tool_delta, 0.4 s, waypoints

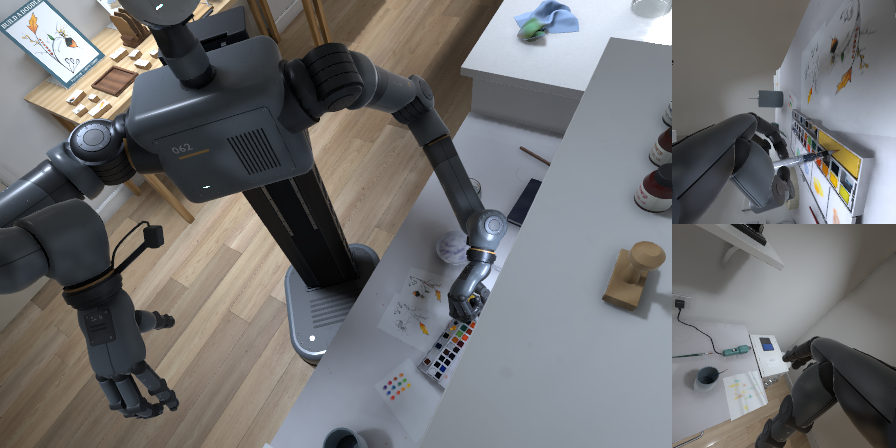R -369 538 154, 0 100 0, 17 0 -98, 96, tips 17 -13 122, 29 106 123, 6 107 125, -18 107 121. L 111 994 336, 26 66 -71, 87 15 46, 1, tips 17 -33 108, 25 -57 109, 6 -44 69, -13 -41 62. Base. Camera 1796, -19 82 54, 98 22 0

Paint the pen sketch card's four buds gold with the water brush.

R500500500 L496478510500500500499t501498499i500502499m500500501r500500500 B500500500
